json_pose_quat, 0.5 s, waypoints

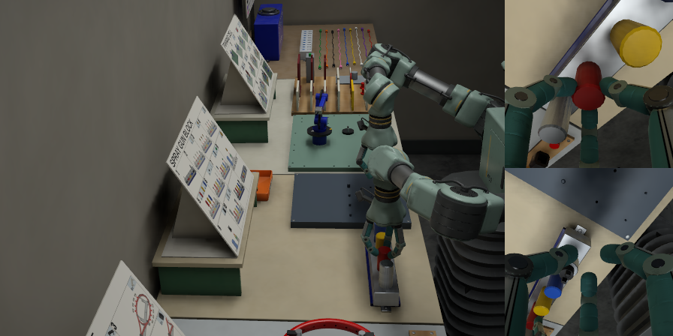R 392 -104 157, 0 0 -100, -100 9 0, 26, tips 0 -21 146, 19 11 146, -18 10 146. L 417 158 86, 0 0 -100, -42 -91 0, 26, tips 0 20 146, 18 -11 146, -19 -10 146. Base. Camera 693 1539 1037, 2 -89 -46, -100 0 -5
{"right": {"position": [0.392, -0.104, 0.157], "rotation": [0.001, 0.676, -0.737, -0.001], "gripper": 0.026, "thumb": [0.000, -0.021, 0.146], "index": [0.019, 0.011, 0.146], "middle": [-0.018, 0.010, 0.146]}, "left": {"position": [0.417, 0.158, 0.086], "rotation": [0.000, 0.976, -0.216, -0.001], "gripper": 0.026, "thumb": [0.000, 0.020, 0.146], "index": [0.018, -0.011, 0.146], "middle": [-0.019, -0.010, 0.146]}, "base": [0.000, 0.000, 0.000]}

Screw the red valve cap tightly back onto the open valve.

{"right": {"position": [0.392, -0.104, 0.158], "gripper": 0.027, "middle": [-0.018, 0.011, 0.146]}, "left": {"position": [0.416, 0.158, 0.087], "rotation": [0.001, 0.933, -0.360, 0.001], "gripper": 0.011, "thumb": [0.000, -0.005, 0.132], "index": [-0.011, 0.009, 0.125], "middle": [0.012, 0.004, 0.125]}}
